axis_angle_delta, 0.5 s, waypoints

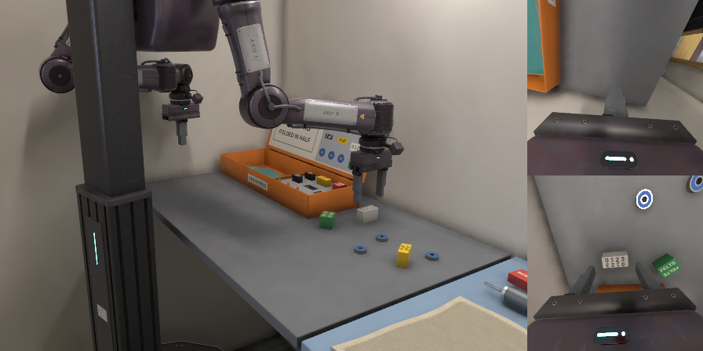R 422 -369 874, 0 0 -100, -98 20 0, 74. L 255 222 952, 0 0 -100, -100 9 0, 0. Base. Camera -625 -993 1278, 69 67 -29, 70 -72 1

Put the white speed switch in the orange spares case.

right position: 0.0 0.0 -4.1
left position: 0.0 0.0 0.0; rotation: 0.91 -0.34 -0.22 0.1; gripper: 0.3
base: 0.0 0.0 0.0
